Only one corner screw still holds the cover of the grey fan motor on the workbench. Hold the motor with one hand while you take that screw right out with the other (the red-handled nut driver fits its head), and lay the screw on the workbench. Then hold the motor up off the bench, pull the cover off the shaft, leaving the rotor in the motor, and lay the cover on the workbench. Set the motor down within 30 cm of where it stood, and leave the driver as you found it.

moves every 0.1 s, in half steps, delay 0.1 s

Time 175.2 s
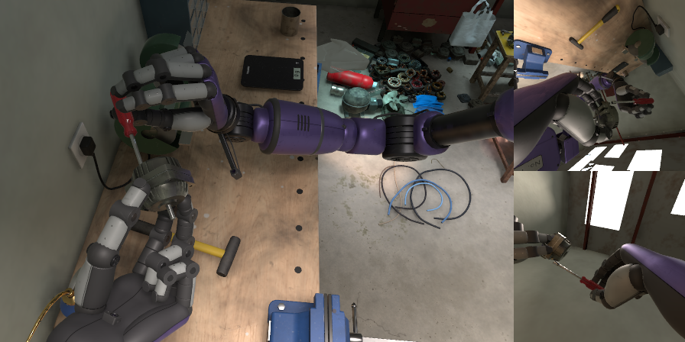C555 R448627374414475456532406490016t525558717i540599719m510600719r482575598l461574588e613703427 L468631328533459585473410466070t526468718i542369720m511373719r482425598l461427589e532669188

R510484499516512467500 L519492503472484557500
R510486497516510467500 L518492504474482557500
R507484496517510469500 L518496506474482557500
R507484496517510469500 L520498505474484557500
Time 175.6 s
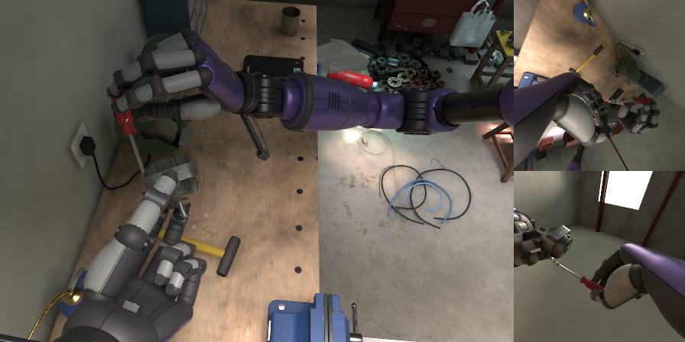C555 R447626373408505462505403476016t525558717i540599719m510600719r482575598l461574588e622692445 L471633330531491595518403485070t525467718i542369720m511373719r482425598l461427589e529663176

R508482498515510469500 L520498507474484557500
R506482498515510469500 L519502508475484554500
R503482497515510469500 L517504508476486552500
R503482497515508469500m500482492e456370576 L515506509476486550500
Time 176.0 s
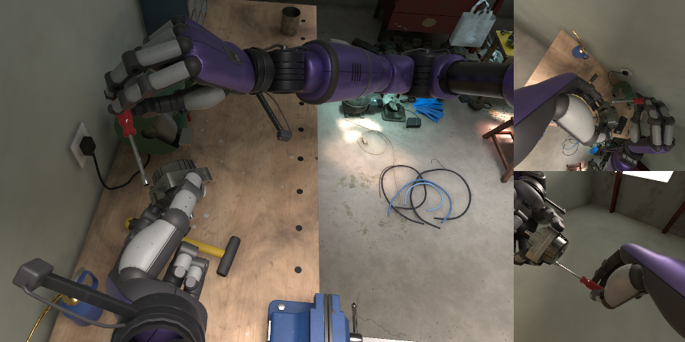C555 R447625373409531472479408467016t525558717i540599719m510600719r482575598l461574588e621672463 L474636331517520597558419507070t525467717i542369720m510373719r482425598l461427589e526656169

R503484497515506471500e452374560 L513506509477486547500
R504484499515506471500e449390542 L513508509479486547500
R503484497513504472500e442408524 L512508507479488545500
R500484494514502474500e439424510 L510510506480488541500
